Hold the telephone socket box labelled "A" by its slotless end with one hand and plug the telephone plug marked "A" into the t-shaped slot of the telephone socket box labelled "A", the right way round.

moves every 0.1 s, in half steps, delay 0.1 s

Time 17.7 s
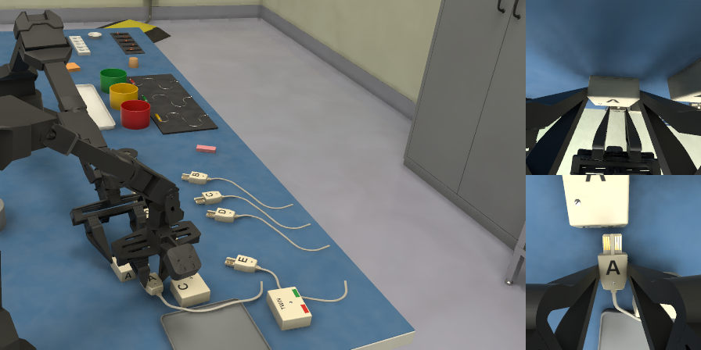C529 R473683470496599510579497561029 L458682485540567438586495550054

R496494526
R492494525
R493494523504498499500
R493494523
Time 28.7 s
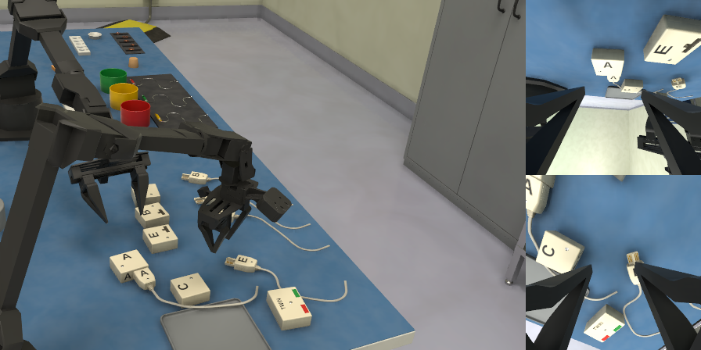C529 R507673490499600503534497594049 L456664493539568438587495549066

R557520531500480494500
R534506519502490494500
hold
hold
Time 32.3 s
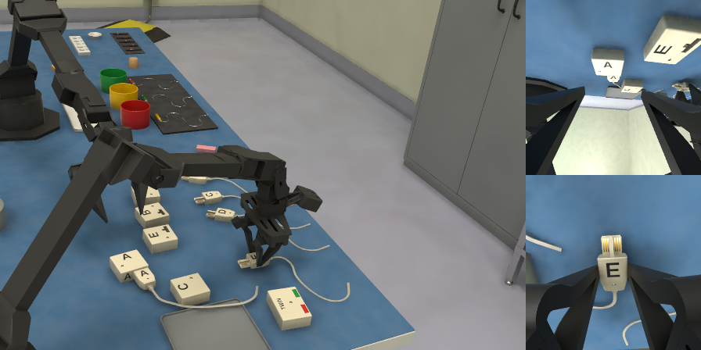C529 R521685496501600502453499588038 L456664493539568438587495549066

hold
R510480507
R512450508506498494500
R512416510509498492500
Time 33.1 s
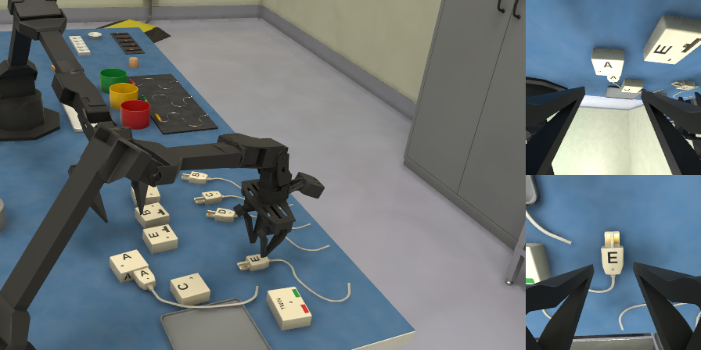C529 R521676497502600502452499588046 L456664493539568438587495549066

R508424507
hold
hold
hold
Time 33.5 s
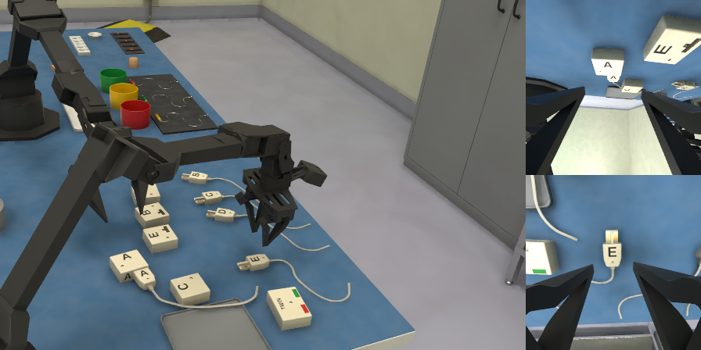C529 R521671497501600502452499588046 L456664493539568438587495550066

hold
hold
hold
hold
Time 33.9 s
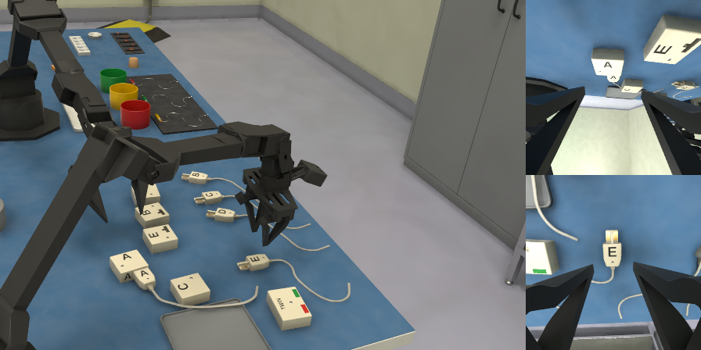C529 R521671497501600502452499588046 L456664493539568438587495550066

R508452507
hold
hold
hold
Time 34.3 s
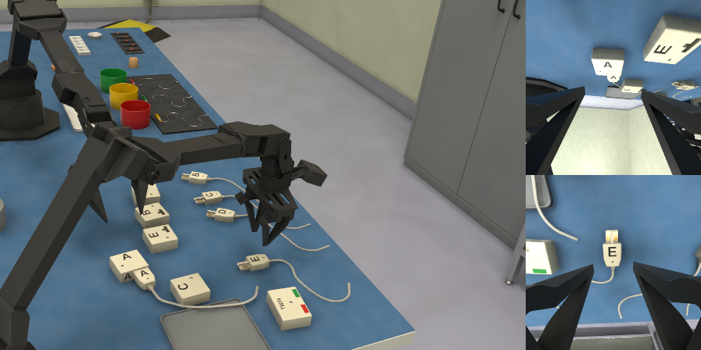C529 R521671497501600502452499588046 L456664493539568438587495550066

done
